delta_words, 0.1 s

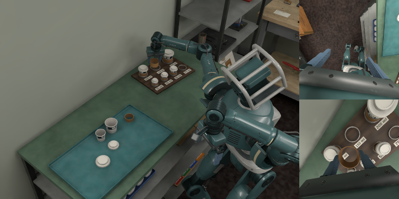R 62 1300 1797, -4 98 20, 98 0 20, 60. L 242 993 807, 0 100 0, -44 0 90, 110. Base. Camera 1422, 2 67 74, 100 -2 0

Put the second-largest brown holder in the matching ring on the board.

R right 6 down 19 away 46 tipaway 0 close 1 L down 1 tipaway 0 B500500500
